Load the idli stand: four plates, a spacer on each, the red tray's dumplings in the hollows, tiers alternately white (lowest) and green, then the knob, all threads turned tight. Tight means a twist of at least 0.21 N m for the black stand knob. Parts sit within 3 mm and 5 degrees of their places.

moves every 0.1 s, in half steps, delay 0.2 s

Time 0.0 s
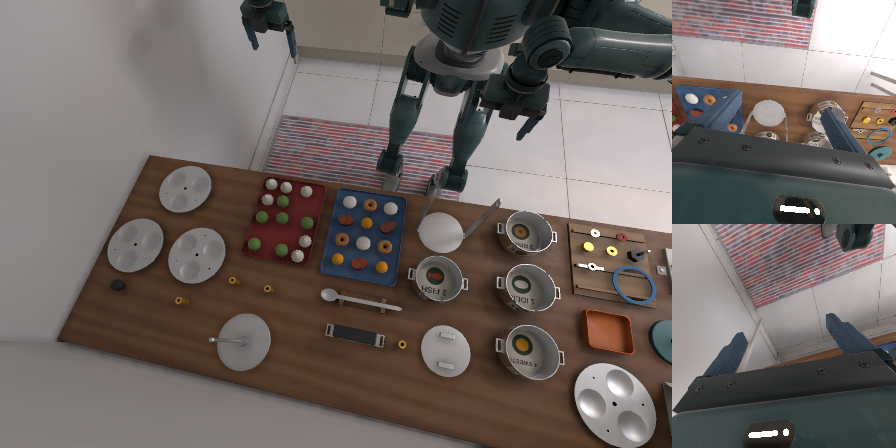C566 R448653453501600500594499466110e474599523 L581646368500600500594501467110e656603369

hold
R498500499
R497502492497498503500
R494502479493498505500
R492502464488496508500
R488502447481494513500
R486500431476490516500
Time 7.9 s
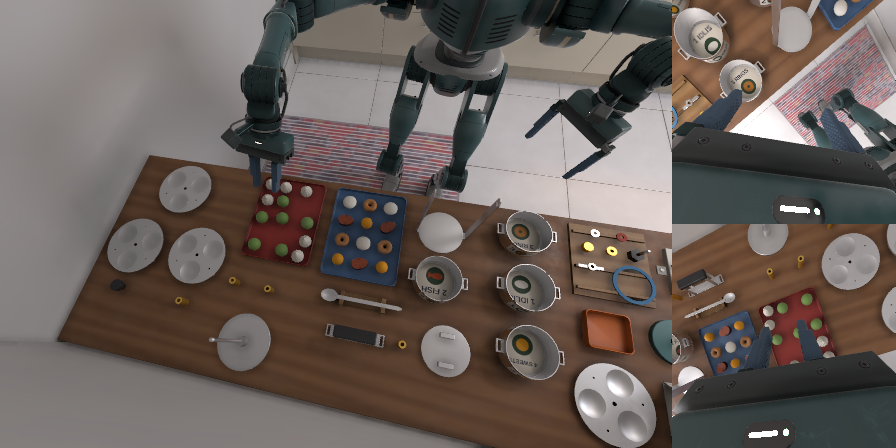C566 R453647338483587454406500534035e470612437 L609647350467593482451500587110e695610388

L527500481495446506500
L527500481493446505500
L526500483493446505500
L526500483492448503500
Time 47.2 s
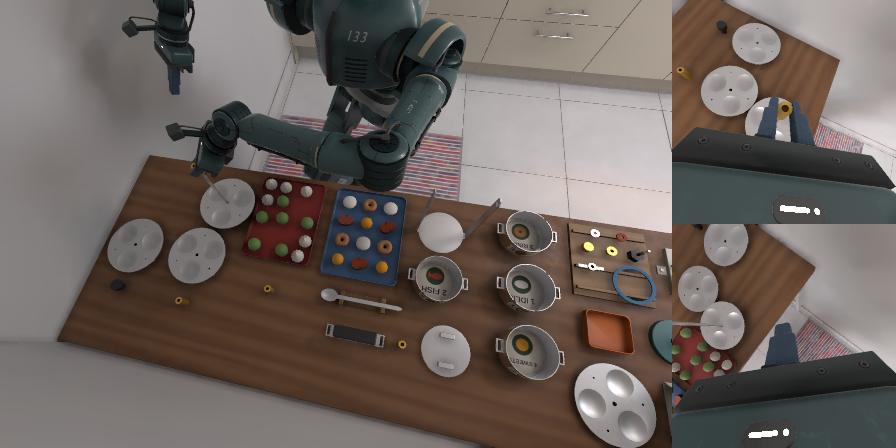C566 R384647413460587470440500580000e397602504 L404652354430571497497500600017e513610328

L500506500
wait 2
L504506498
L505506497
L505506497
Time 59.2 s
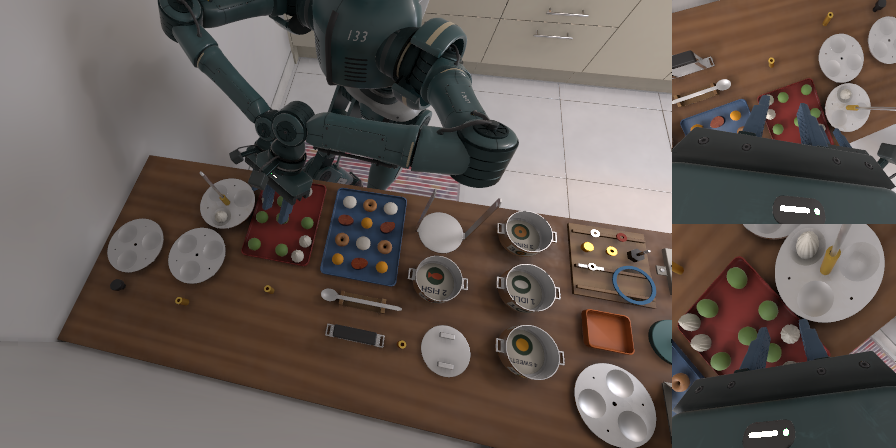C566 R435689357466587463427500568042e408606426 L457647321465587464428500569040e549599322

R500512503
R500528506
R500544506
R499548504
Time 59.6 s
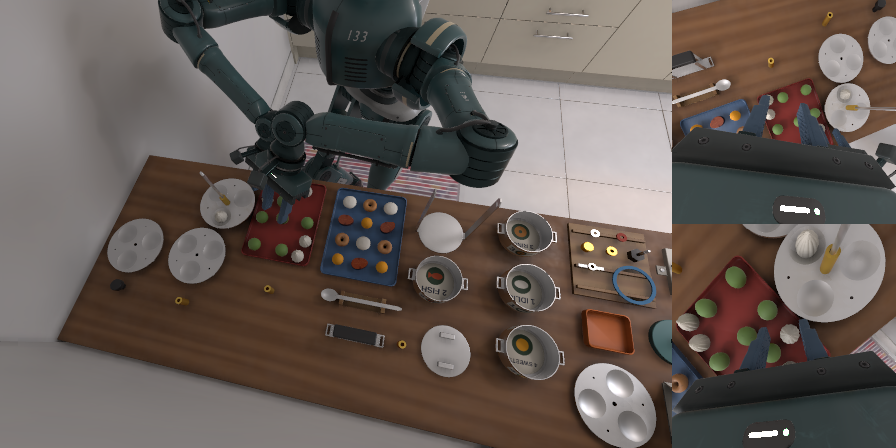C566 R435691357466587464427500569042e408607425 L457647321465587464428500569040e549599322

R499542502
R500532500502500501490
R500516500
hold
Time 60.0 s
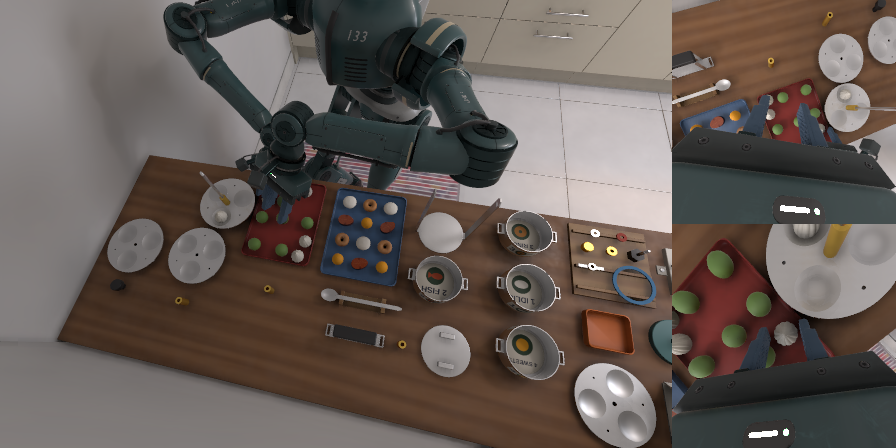C566 R435700358466587464427500568042e408613424 L457647321465587464428500569040e549599322

R500500500500500500496
hold
hold
R500496500
R500478500e502478504
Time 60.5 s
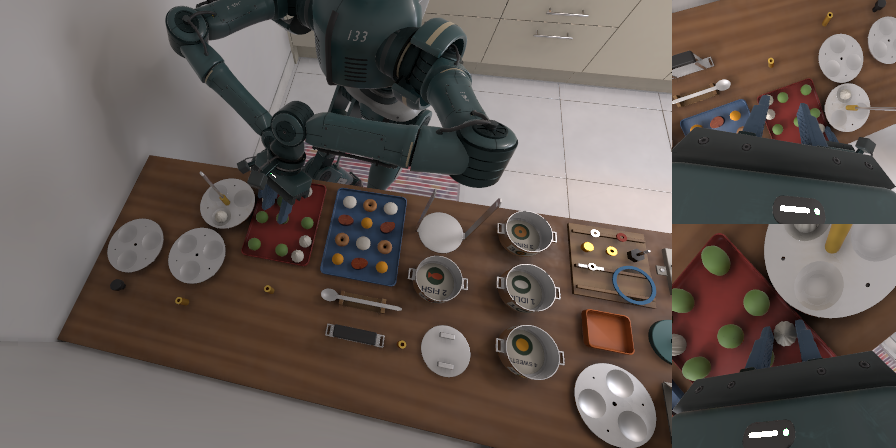C566 R435701358466587464427499568032e408614423 L457647321465587464428500569040e549599322

R499458504
R495442524500494500500
R485438548500484500500
R474456573497474500500
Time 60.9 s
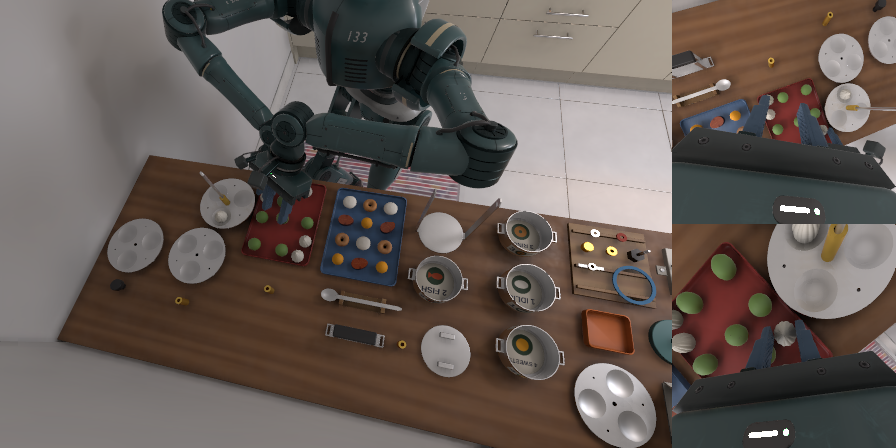C566 R435695359466587464427499568031e408610424 L457647321465587464428500569040e549599322

R460482585499464502500e445472608
R441494576500454500500
R423494555500448500500e447508642
R414494523500448500500e465512618 L500500500
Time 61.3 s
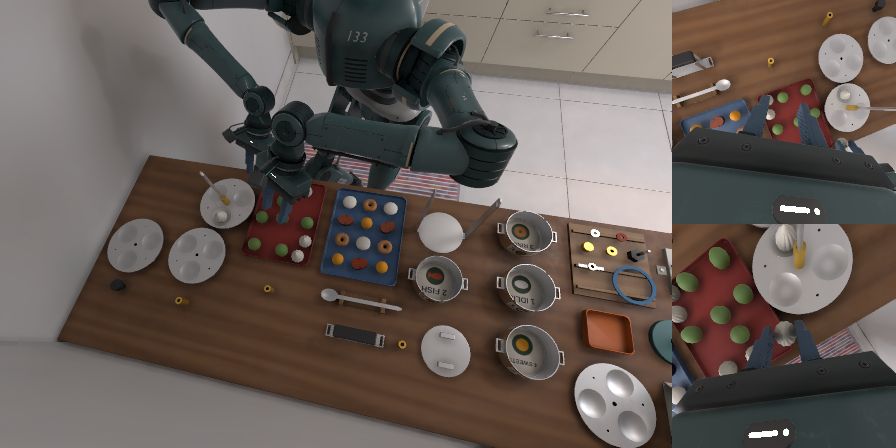C566 R428687374474586457414499550031e399602441 L457647321465587464428500569040e549599323

R408494496502450501500e484500582
R411492465499454502500e492512536
R417492446499462502500e488540511
R436496449499472502500e490542494
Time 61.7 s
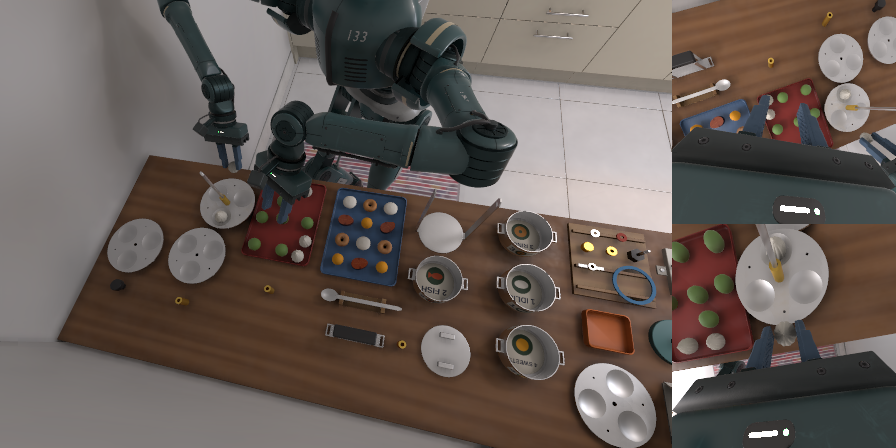C566 R410686377492587451401500516031e391603466 L457647321465587464428500569040e549599322

R458498463500480503500e495528488
R482498479e499510489
R495498493500496500500e501502493
hold
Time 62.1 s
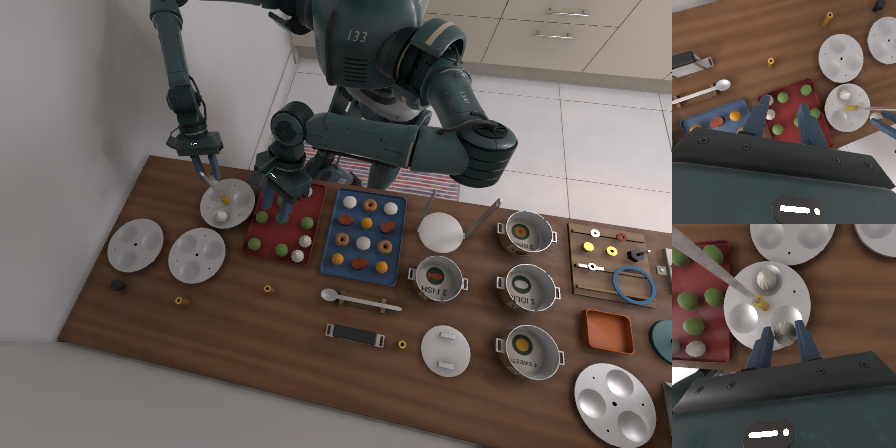C566 R399686368501587450400500497031e389610466 L457647321465587464428500569040e549599322

R500500500
hold
hold
R501510493
R502524486500500503500
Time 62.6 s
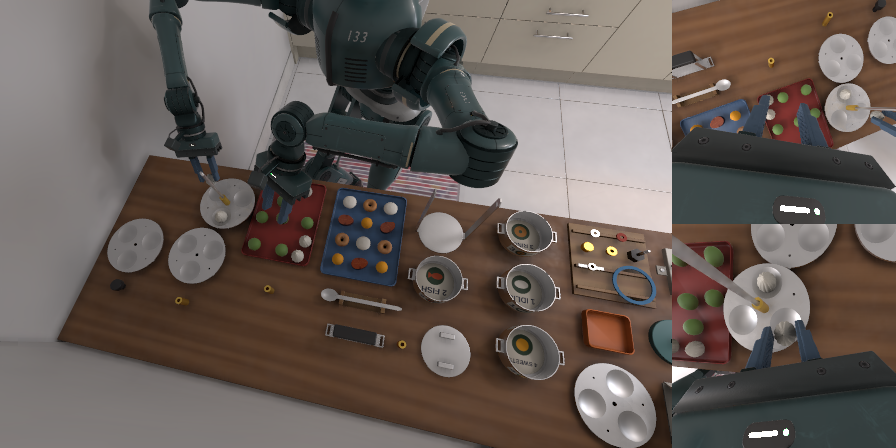C566 R398685367502586450400500497031e390610465 L457647321465587464428500569040e549599322

R502538480
R503546479
R502542486
R501532493500500500511
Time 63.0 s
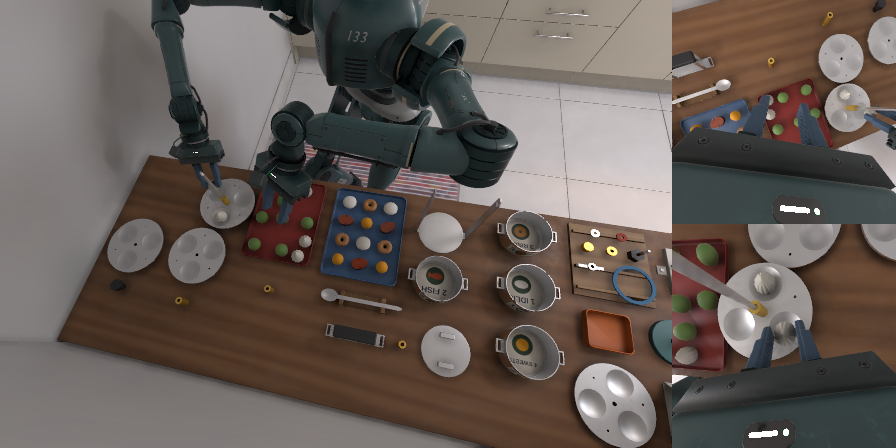C566 R399691364501587450400499497031e390612461 L457647321465587464428500569040e549599322

R498518499
R500508500
hold
R502498501 L500500500500500500503
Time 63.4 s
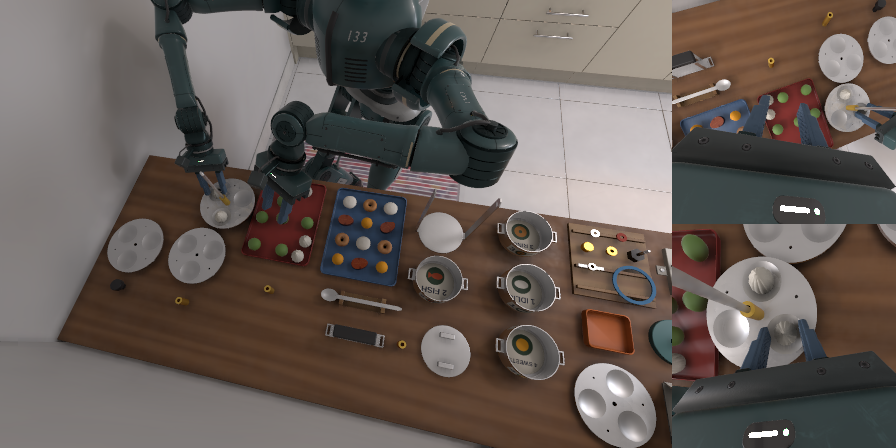C566 R399697363501587450400499496042e390616458 L457647321465587464428500569040e549599322

R500486500 L498510511
R499468502 L496524526
R498446517500502500500 L492542546
R497430537500506500500 L488556562e462500501
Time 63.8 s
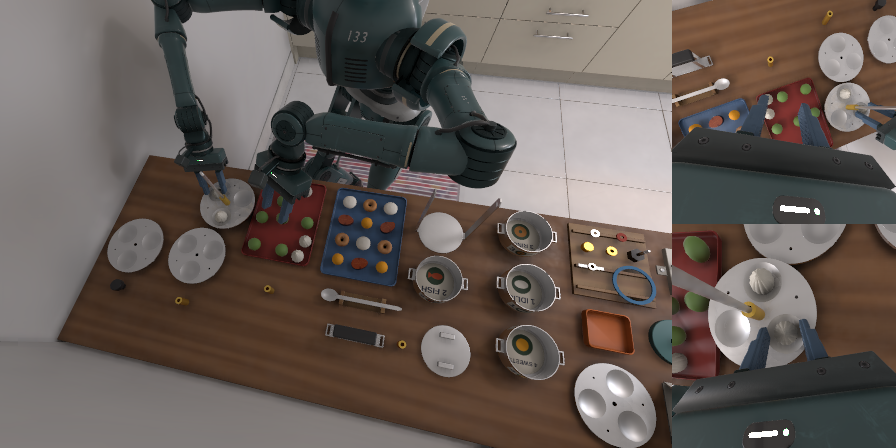C566 R399695363501587450400499497042e390615458 L457649322465587464428500569043e548599322

R490428557500518500500 L486564573
R482430569501532498500e503456575 L485568577
R477434575500544497500e508460576 L487570579500498500500
R474434578501550498500 L487570579
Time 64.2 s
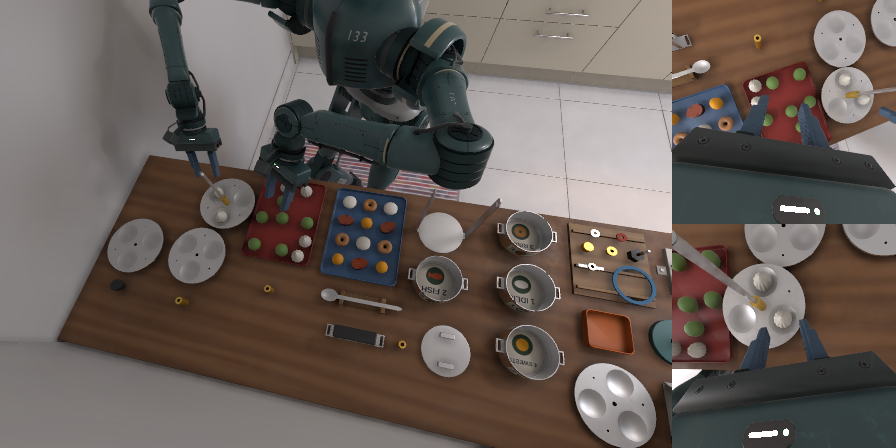C566 R397681372496587450400499506042e390609468 L454660336466587464428500569043e541600323

R473436580501550498500 L484570579
R472436577501550498500 L485570577
R471436578501552498500e511504566 L485566575
R473436580501552498500 L488560569
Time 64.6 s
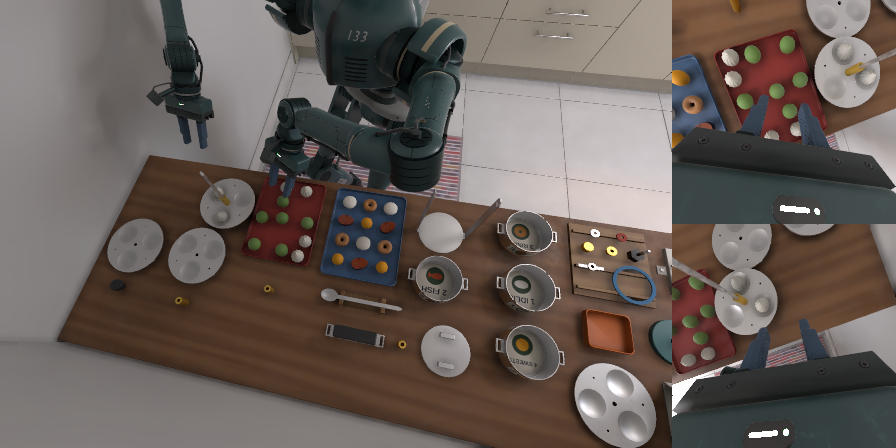C566 R392667388480587454408500540042e392602484 L451675352466587463427500568043e525604324

R474438578500550500500 L489550555
R476440572500546500500 L491534540
R482454556503536500500 L496518520
R487468539503526500500
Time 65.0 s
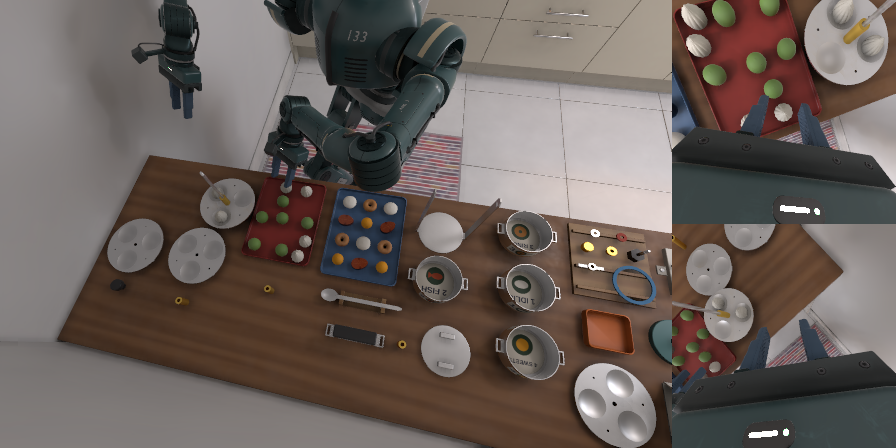C566 R386653405464586464429500570042e395603498 L449687366466587464427500568043e510611329

R493484520501514498500
hold
hold
R498500499
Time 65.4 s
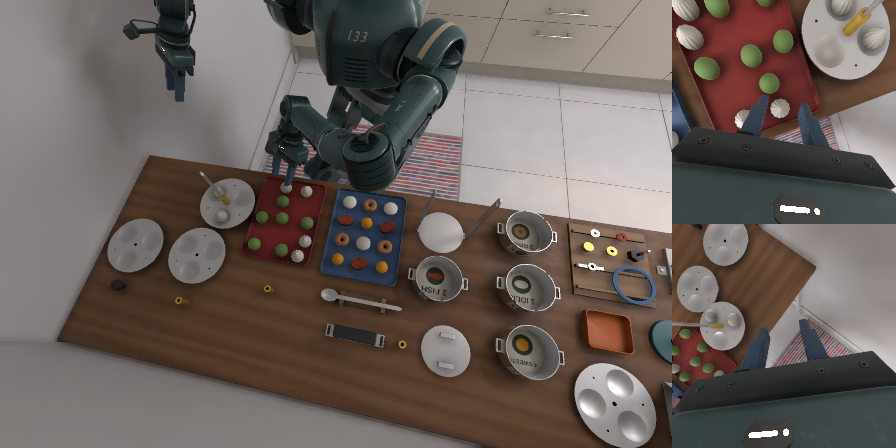C566 R384647412460587471441500581042e397603503 L448689367466587464427500568043e507613330

L500500500
L500510500e495500503
L500524500e492508503
L500540500
L500550500
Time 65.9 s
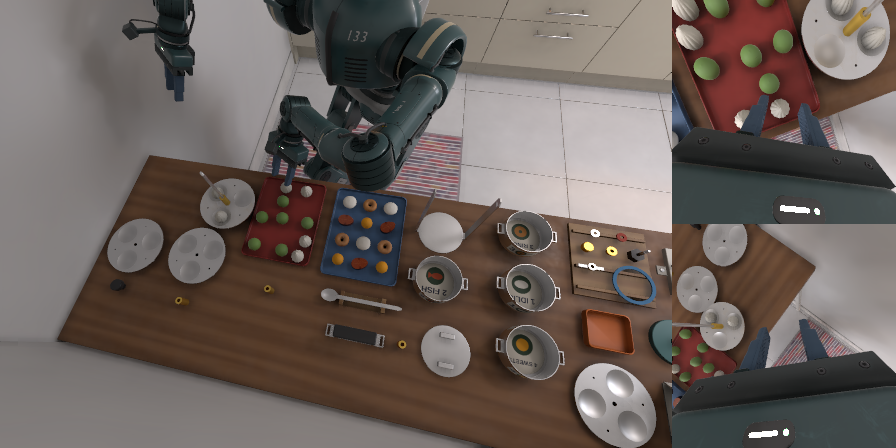C566 R384647412460587471441500581042e397602503 L448689367466587464427500569043e507613331

L500546500
L500532500
L500518500
hold
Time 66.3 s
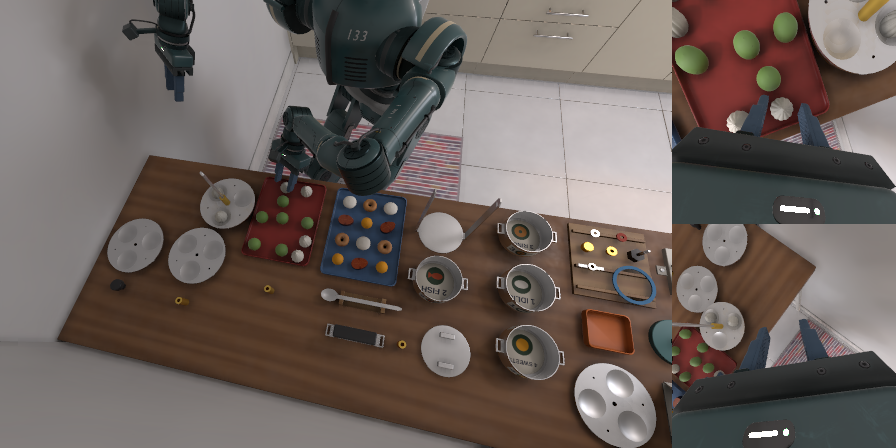C566 R384648412460587471441500581042e396602503 L449698367466587464427500569043e505619331

hold
L500500500500498500489
hold
L500500500500500500500
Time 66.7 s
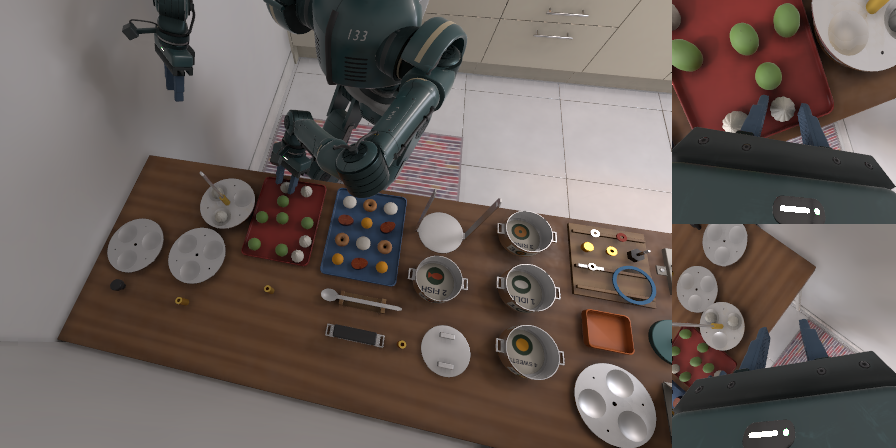C566 R384647412460587471441500581042e397602503 L449701367466587464427500569043e505621331

hold
L500498500
L500484500
L498466499
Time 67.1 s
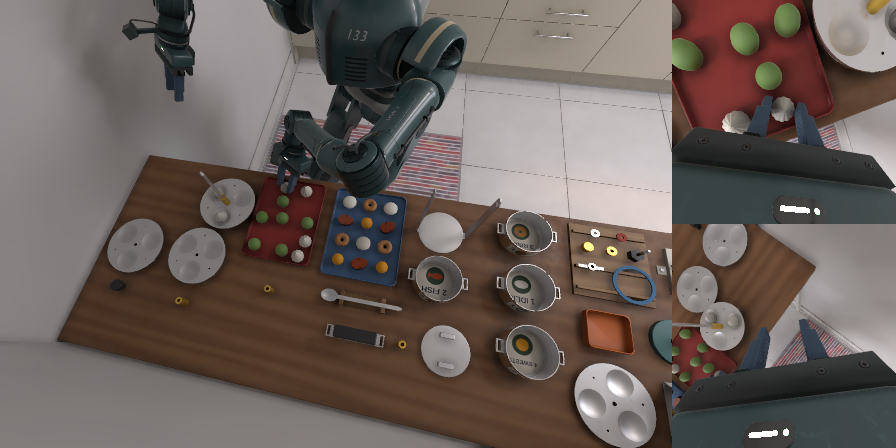C566 R384647412460587471441500581042e397602503 L449701367466587463427500568033e505621331

L487448497e506462502
Re503498500 L471434493e503454505
L442446487e489470512
L418470478e477488517
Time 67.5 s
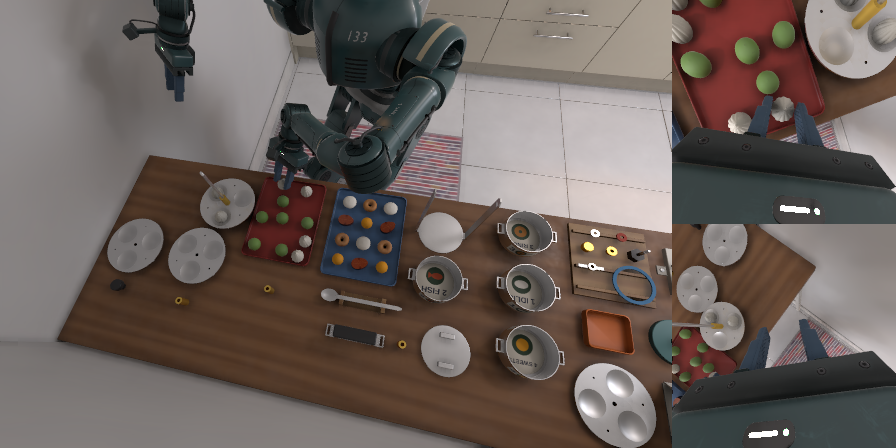C566 R384648412460587471441500581042e397603503 L447693367466587463427500568032e506616331

L406490476e466504523
L408492478e465508525
L428494482
L452496488
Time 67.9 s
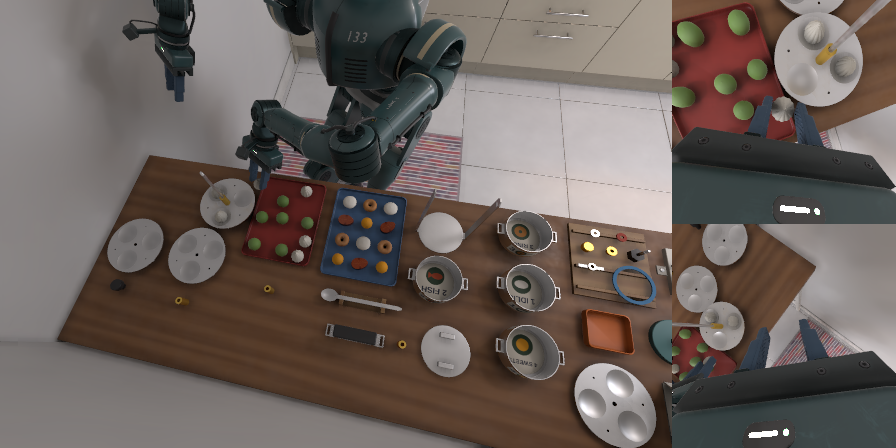C566 R384648412460587471441500581042e397602503 L430686363466587463427500568032e501613335

L474498493
hold
hold
L500500500
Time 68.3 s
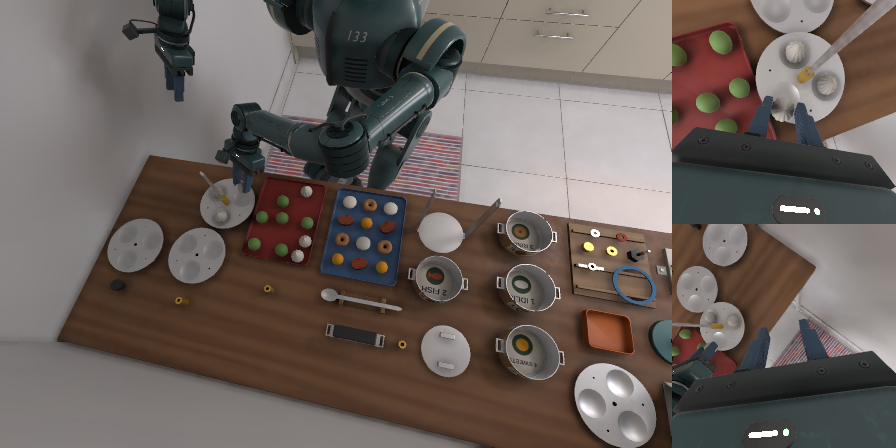C566 R384647412460587471441500581042e397602503 L421686360466587463427500568032e497614338

hold
L494510495
L488522489
L485534484
L483538483
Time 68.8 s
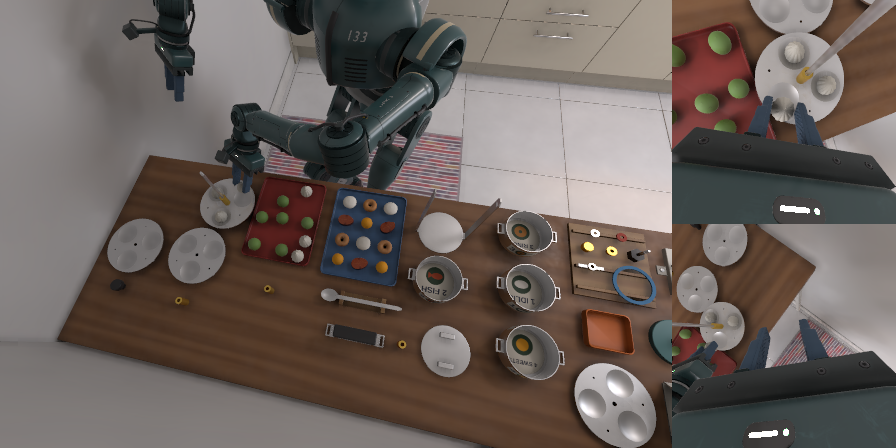C566 R384647412460587471441500581042e397602503 L420687360466587463427500568032e496615338

L488538489
L495530496500500500510
L498518499
L500506500
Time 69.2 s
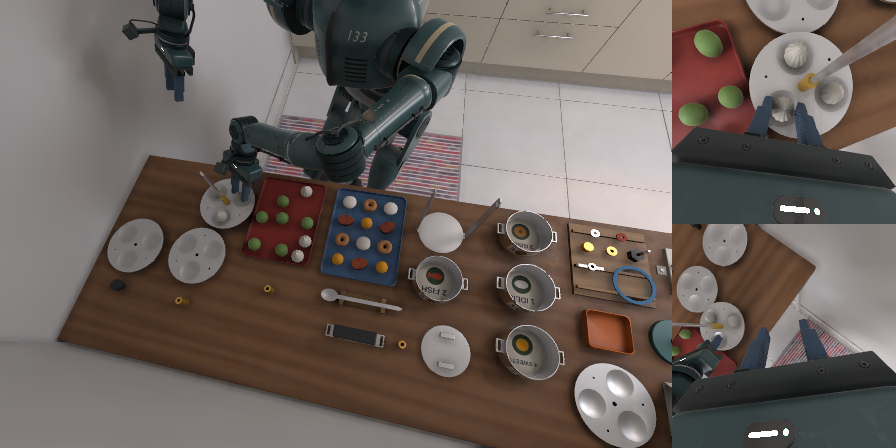C566 R384647412460587471441500581042e397602503 L417694357466587463427500568032e495620339

hold
R500500500500500500460
R498508487500500500460 L500486500
R494518473500498500462 L502468501
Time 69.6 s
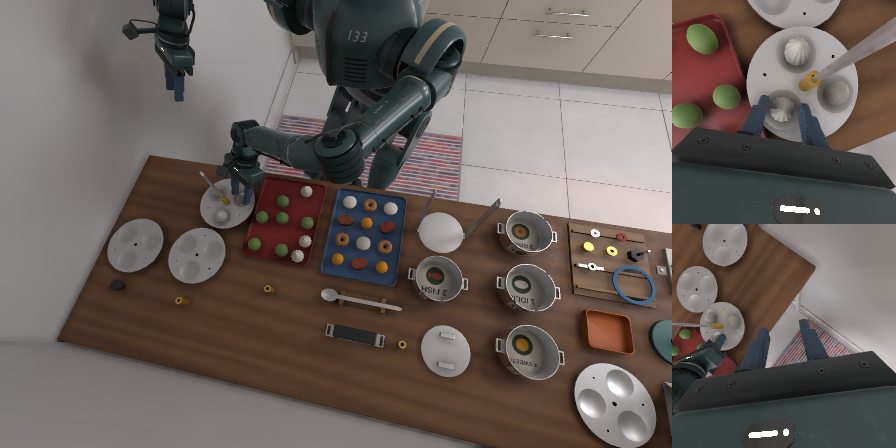C566 R384647412460587471441500581042e397602503 L417697357466587463427500568042e494621339

R490532451500496500500 L514448505
R486542434500494500500 L532440509500500500460e522454487
R484552422500494500500 L549456484500500500460
R482554418500494500500 L556484445500500500462
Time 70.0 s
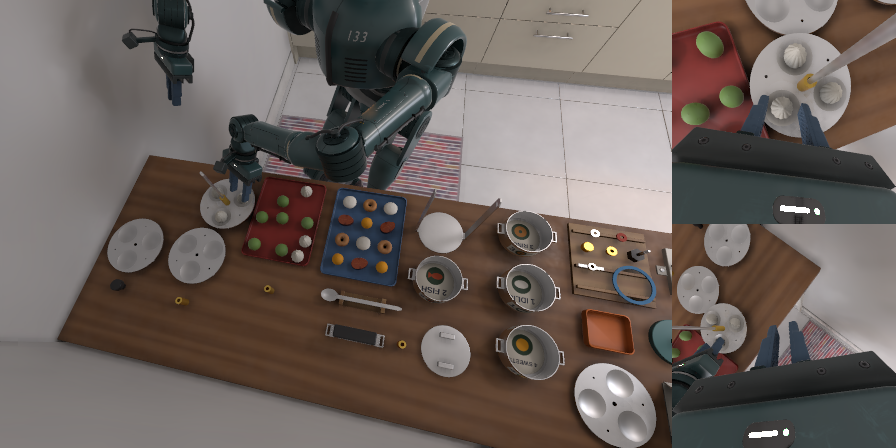C566 R383651406460587470440500580011e395601498 L418690357466587463427500568042e496618338

R482556415499494502500 L551504417
R481556412499494502500 L538512405
R482554415499494502500e497512412 L516516405500502500500
R482554415500494500500e501516413 L497516404e533510481
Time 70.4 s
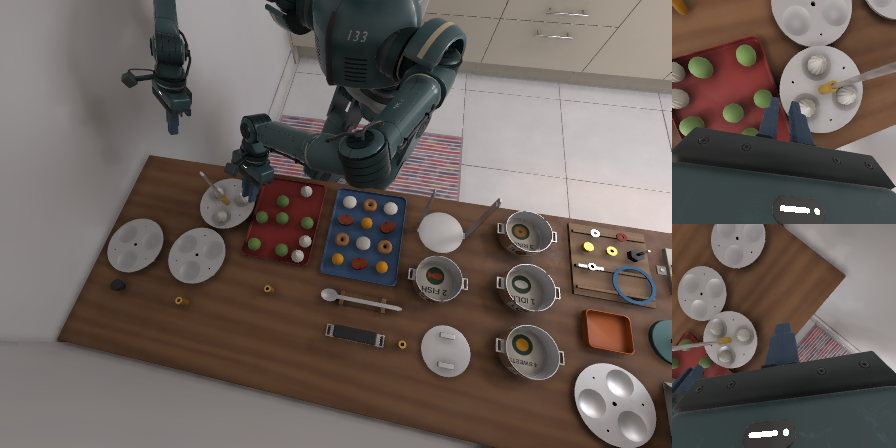C566 R379662389461587469436499577000e392600480 L429685348466587463427500568011e507613330

R480556413500494500500e503526415 L477516402e512512492
R479556415497492500500e506534417 L461514408e493518502
R480556416497492500500 L446514418e472528510
R480554416499494502500 L433512428e455530521
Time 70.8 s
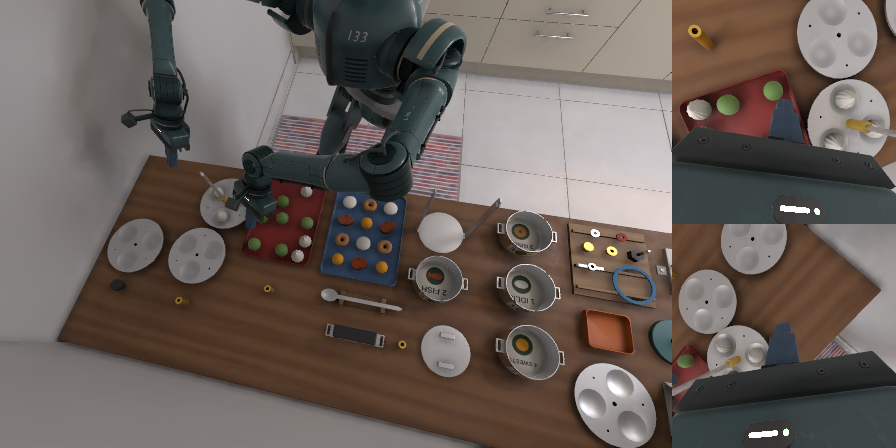C566 R375674371463587467433499574000e392604461 L429688328465587464427500569000e515615326

R481552419499494502500 L424512444e440534532
R482550426500494500500 L422510458e431532543
R486538440 L433506473
R490524460499498502500 L454502483
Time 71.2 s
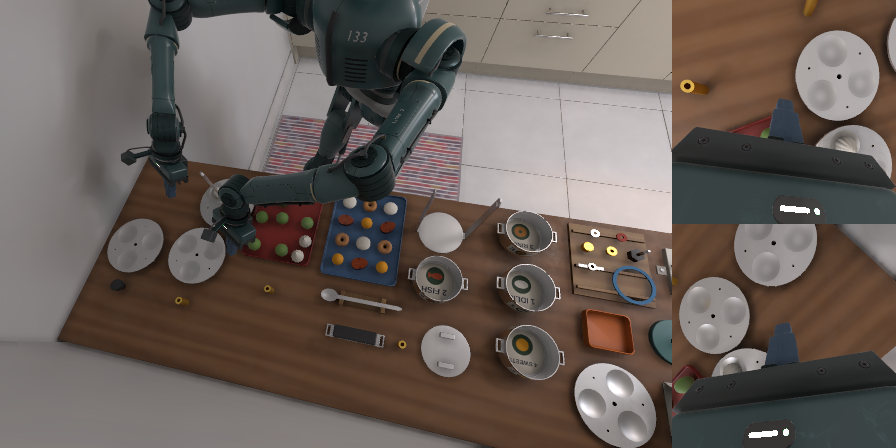C566 R371686354464587465429499571000e395613444 L416692312466587464427500569000e506622330

R496510478 L474500493
R498504493
L499500502502500501500
hold
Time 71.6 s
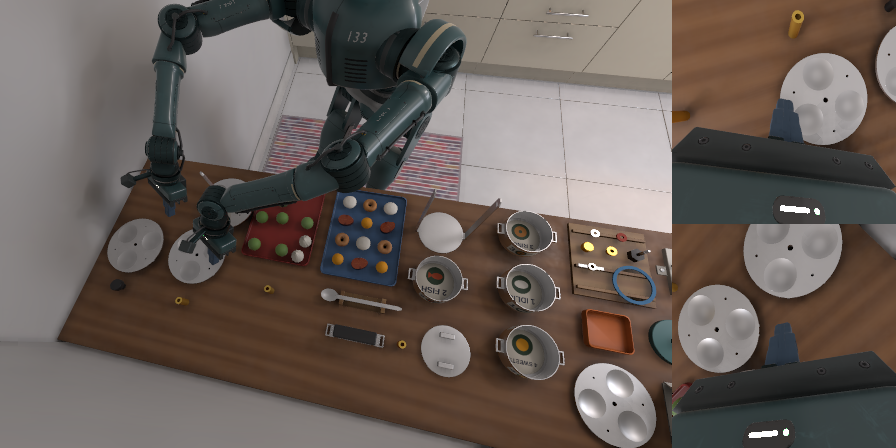C566 R369692344465587464428499569000e399620435 L406693307466587463427501569000e497626337

R500500500
hold
B506503501
B516508502
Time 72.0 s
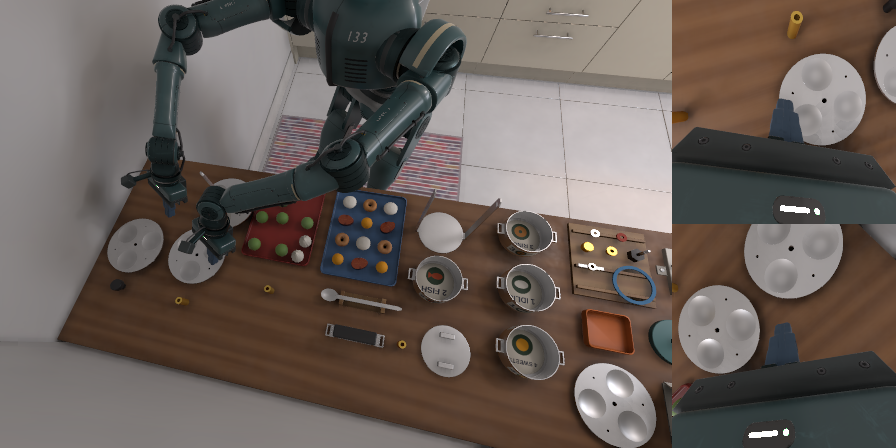C566 R369692344465586464428499569000e399620435 L405693307466587464427500569000e497627337

B523513503
B520511503
L500500500
hold
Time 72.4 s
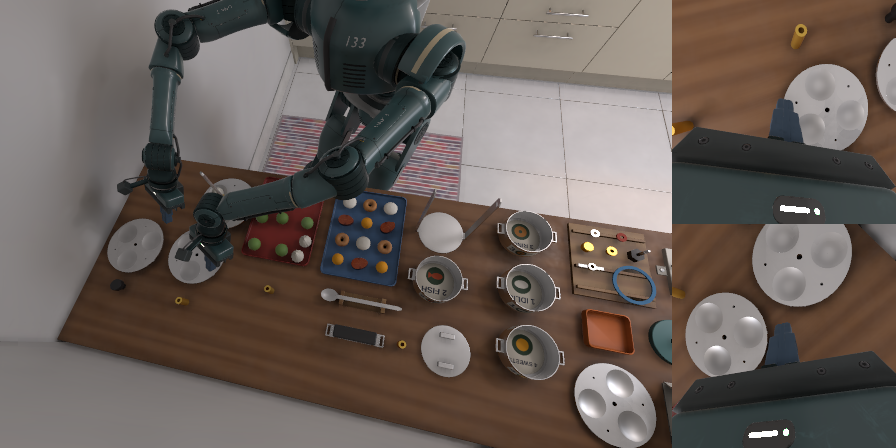C566 R368692337465586464427500569000e397620428 L404693301466587464427500568000e495627331

hold
hold
hold
hold
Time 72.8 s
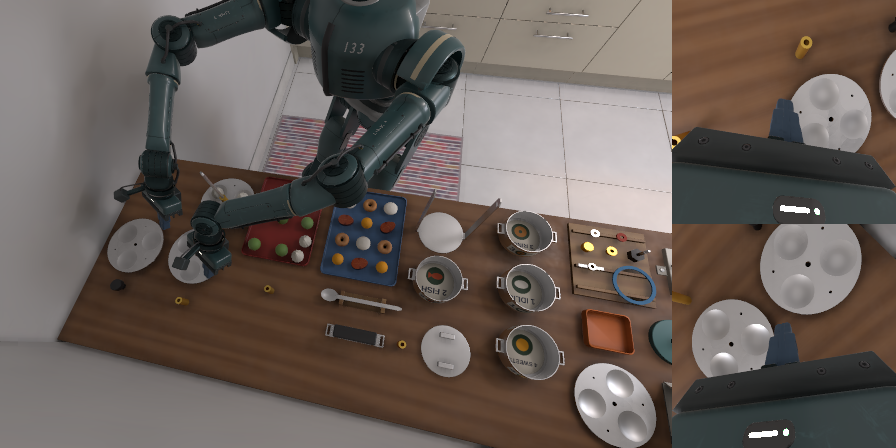C566 R368692335465586464427500569000e396620425 L404692298466587464427500568000e495627329

R503512500 L502512501
R505526497 L503526500
R508542494 L504540498
R508548494 L504544498
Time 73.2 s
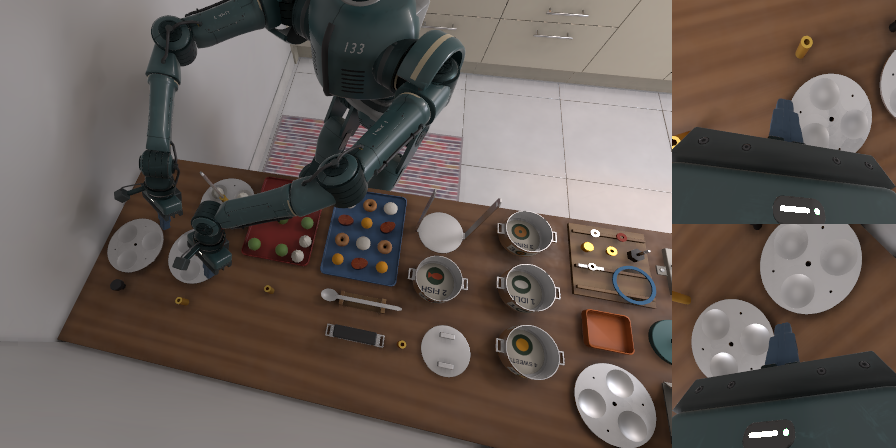C566 R368693334465586464427500569000e396620425 L404693298466587464427500568000e495627329

R505544497 L503542500
R501530498 L499530502
R503514497 L497514503
R505504494 L495504506
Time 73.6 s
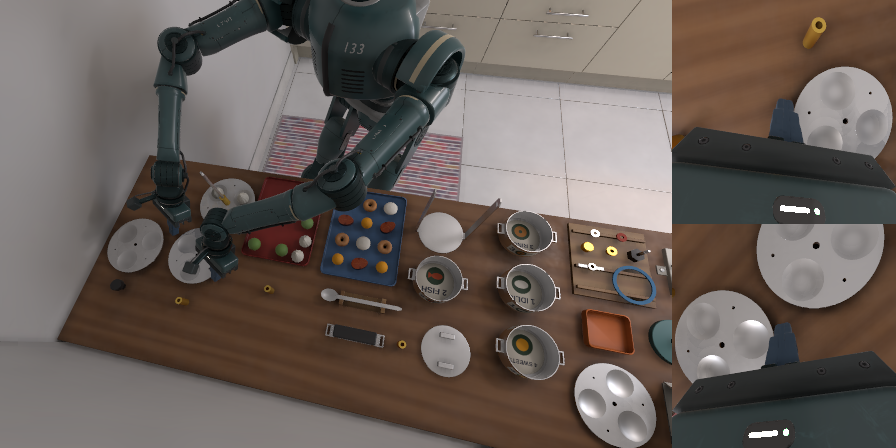C566 R369702333465586464427500569000e398626423 L405702298466587464427500568000e495632329

R511500491 L489498509
R512500489 L487500512
R512500489 L488500511
R512498489 L489498509
